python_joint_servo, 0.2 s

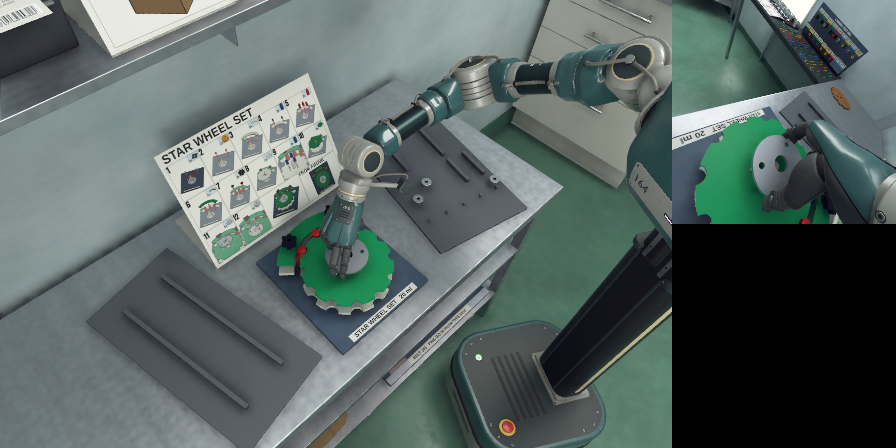R joints 39 49 -49 88 79 -55 -36, 556 -189 879, 0 -1 -100, 55 83 -1, 88, tips 14 -3 125, 24 100 126, 6 101 125, -10 43 56, -22 42 51. Torso joints 781. Base. Camera 719 400 1812, -14 -58 -80, -98 22 1
arm.servo_j([0.676, 0.855, -0.860, 1.528, 1.378, -0.962, -0.623])
arm.gripper.move(0.088)
arm.move_thumb(0.014, -0.003, 0.125)
arm.move_index(0.024, 0.100, 0.126)
arm.move_middle(0.006, 0.101, 0.125)
arm.move_ring(-0.010, 0.043, 0.056)
arm.move_little(-0.022, 0.042, 0.051)
torso.move(0.781)
base.move(0.000, 0.000, 0.000)

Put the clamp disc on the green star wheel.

arm.servo_j([0.674, 0.845, -0.862, 1.507, 1.384, -0.960, -0.646])
arm.gripper.move(0.073)
arm.move_thumb(0.017, 0.046, 0.120)
arm.move_index(0.023, 0.076, 0.128)
arm.move_middle(0.006, 0.077, 0.124)
arm.move_ring(-0.011, 0.043, 0.056)
arm.move_little(-0.021, 0.042, 0.051)
base.move(0.000, 0.000, -0.001)
